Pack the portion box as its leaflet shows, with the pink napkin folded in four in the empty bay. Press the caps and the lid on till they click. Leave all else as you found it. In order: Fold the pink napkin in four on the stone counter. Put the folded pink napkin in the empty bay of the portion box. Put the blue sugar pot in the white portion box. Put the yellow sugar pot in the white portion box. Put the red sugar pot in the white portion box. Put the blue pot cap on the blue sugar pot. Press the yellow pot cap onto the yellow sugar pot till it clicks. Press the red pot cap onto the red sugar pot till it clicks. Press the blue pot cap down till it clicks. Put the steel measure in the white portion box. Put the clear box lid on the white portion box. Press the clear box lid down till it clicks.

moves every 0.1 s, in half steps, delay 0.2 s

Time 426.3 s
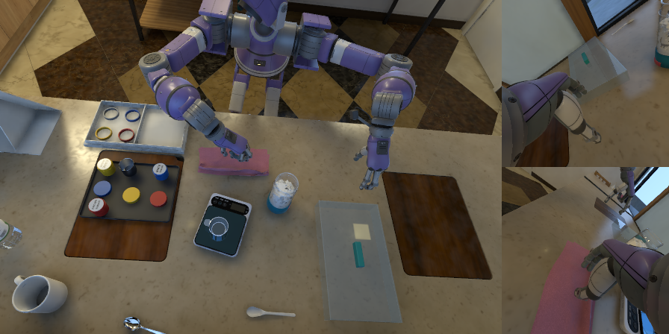C560 R505700378501600500599499489046t515516624i524577625m507577625r490541566e438667435 L610685355500600500493500600088t515505624i524402626m507402625r490460566e639657444

L594502438
L584502442500496498500
L562502456500496498500
L542502468498496498500
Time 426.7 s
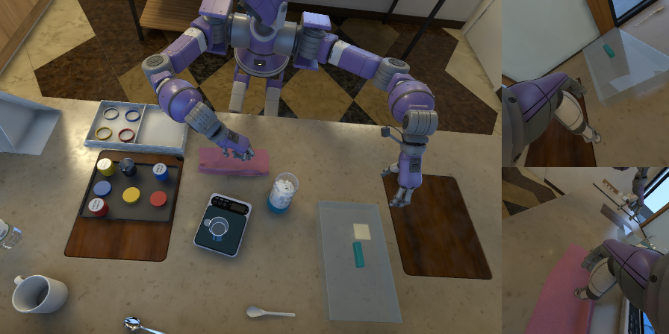C560 R506701379500600500600499493046t515516624i524577625m507577625r490541566e439668435 L628686344499600500490500599088t515505624i524402626m507402625r490460566e635657439

L522502484
L508500494
hold
hold
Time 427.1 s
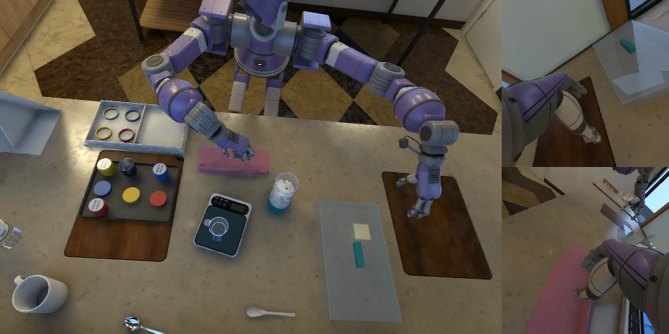C560 R506701378500600500600500493046t515516624i524577625m507577625r490541566e439668435 L638686337500600500488500599088t515505624i524402626m507402625r490460566e628656432

hold
hold
R500510500500494500500
R500520500500486500500
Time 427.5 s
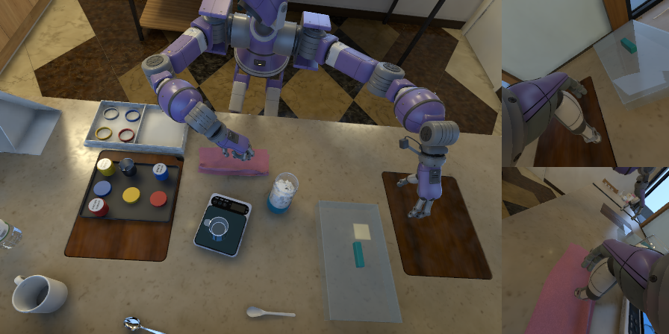C560 R506701378500600500600500493046t515516624i524577625m507577625r490541566e439668435 L638686337500600500488500599088t515505624i524402626m507402625r490460566e628656432

R500526500500484500500
R500522500500488500500
R500524500
R500524500
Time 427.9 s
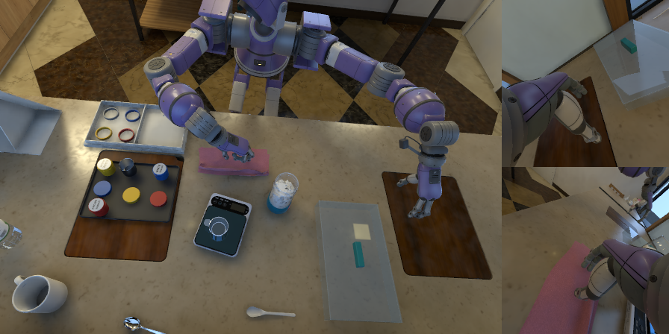C560 R506705378501600500600499502046t515516624i524577625m507577625r490541566e441670434 L638686337500600500488500599088t515505624i524402626m507402625r490460566e628656432

R500518500
hold
hold
hold
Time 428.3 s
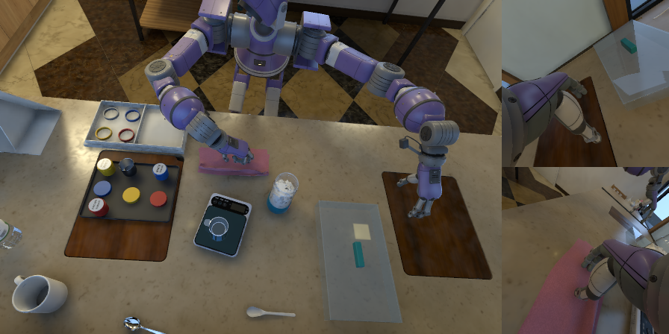C560 R506708379501600500600499503046t515516624i524577625m507577625r490541566e441672434 L638686337500600500488500599088t515505624i524402626m507402625r490460566e628656432

R500508500
Rm499501500
hold
Ri500501500
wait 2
Rt500505500i500496500m500496500
hold
Ri500496500m500496500
Rt500504500i500496500m500496500
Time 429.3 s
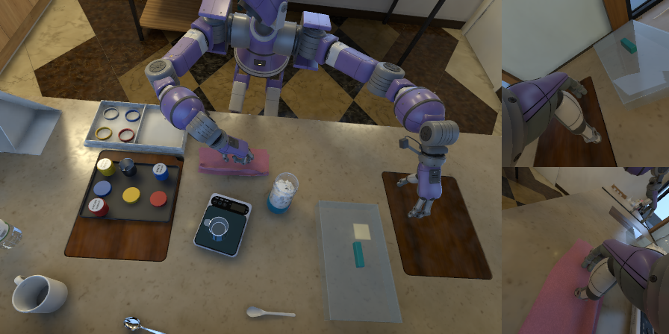C560 R506708379500600500600500503042t515518624i523574625m506575625r490541566e441672434 L638686337500600500488500599088t515505624i524402626m507402625r490460566e628656432

Rt500504500i500496500m500496500
R500510500t500504500i500496500m500496500
Rt500505500i500496500m500496500
Ri500496500m500496500
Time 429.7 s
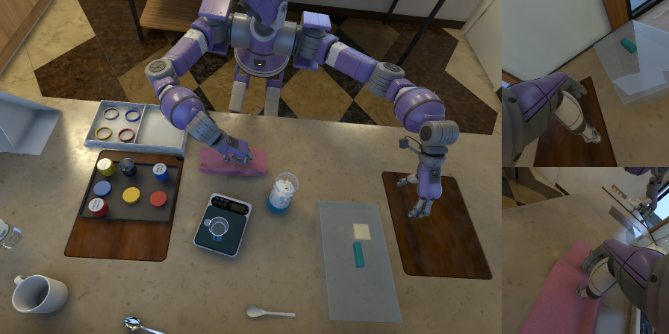C560 R506708379500600500600500503036t515520624i523571625m506571625r490541566e441672434 L638686337500600500488500599088t515505624i524402626m507402625r490460566e628656432

Rt501505500i500496500m500496500
Rt501505500i500496500m500496500
Rt501506500i500496500m500496500
Ri500496500m500496500
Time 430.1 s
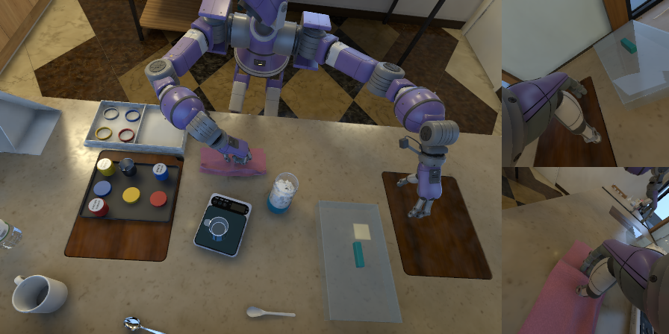C560 R506708379500600500600500503029t514522625i523566625m506566625r490541566e441672434 L638686337500600500488500599088t515505624i524402626m507402625r490460566e628656432

R500510500t500506500i500496500m500496500
Rt500506500i500496500m500496500
Rt500506500i500496500m500496500
Rt501507499i500496500m500495500
